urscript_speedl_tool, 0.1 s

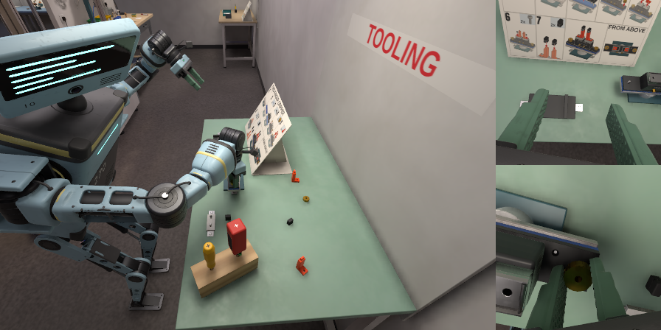R -49 661 646, 0 100 -1, 54 0 -84, 24. L -209 403 992, 65 76 -5, -8 0 -100, 58. Base. Camera 1590, 1 66 75, 100 -1 0

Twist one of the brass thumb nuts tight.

speedl(in_tool([0.000, 0.000, 0.000, 0.02, 0.00, 2.00]), a=5) # right
rq_move(214) # right
speedl(in_tool([0.000, 0.000, 0.000, 0.00, 0.00, 0.00]), a=5) # left
rq_move(121) # left
set_base([0.000, 0.000, 0.00])
